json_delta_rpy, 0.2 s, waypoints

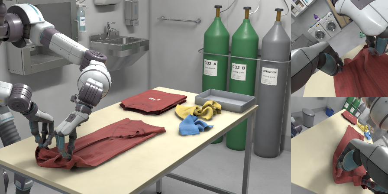R 632 -217 76, 0 -5 -100, 0 100 -5, 0, tips 17 51 153, 26 65 155, 5 60 154. L 786 -222 74, 0 -3 -100, 1 100 -3, 0, tips 21 -47 154, 31 -66 155, 6 -65 155. Base. Camera 1918 -1256 764, -56 77 -29, 81 59 0

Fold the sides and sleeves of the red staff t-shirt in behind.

{"right": {"position": {"x": 0.7, "y": 9.9, "z": 22.2}, "rotation": {"roll": -1.2, "pitch": 0.1, "yaw": 0.0}, "thumb": {"thumb_x": 7.6, "thumb_y": 28.4, "thumb_z": -11.8}, "index": {"index_x": 3.4, "index_y": -20.5, "index_z": -8.8}, "middle": {"middle_x": 1.2, "middle_y": -7.5, "middle_z": -4.1}}, "left": {"position": {"x": 0.9, "y": 9.9, "z": 22.2}, "rotation": {"roll": -0.9, "pitch": 0.6, "yaw": 0.0}, "thumb": {"thumb_x": 3.3, "thumb_y": -28.3, "thumb_z": -11.1}, "index": {"index_x": -2.1, "index_y": 19.0, "index_z": -8.3}, "middle": {"middle_x": 0.2, "middle_y": 9.7, "middle_z": -4.9}}}
